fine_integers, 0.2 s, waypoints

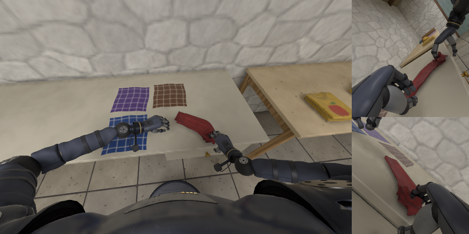R 369 -244 810, 36 7 -93, 91 19 37, 64, tips 15 8 125, 21 87 125, 4 87 125, -13 86 122, -27 88 109. L 446 23 878, 17 -50 -85, -29 80 -53, 8, tips 15 -35 124, 21 -58 125, 4 -58 125, -12 -59 122, -28 -61 109. Base. Head -5 55. Camera 122 -6 1454, 57 -5 -82, -9 -100 0
36922,-24353,81029,18153,22271,4241,6446,1521,765,12456,2127,8720,12475,377,8701,12533,-1263,8644,12170,-2716,8786,10938,44557,2294,87805,-5030,28928,-8317,792,1487,-3529,12400,2078,-5810,12517,385,-5833,12487,-1231,-5865,12158,-2783,-6108,10923,0,0,0,-875,9593

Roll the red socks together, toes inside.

36860,-24317,80628,18273,22398,4069,6302,1522,732,12460,2109,8644,12473,373,8656,12536,-1264,8562,12171,-2726,8820,10919,44564,2294,87802,-5032,28929,-8316,789,1480,-3528,12396,2076,-5805,12518,378,-5838,12510,-1232,-5861,12161,-2777,-6105,10925,1,-1,2,-872,9593
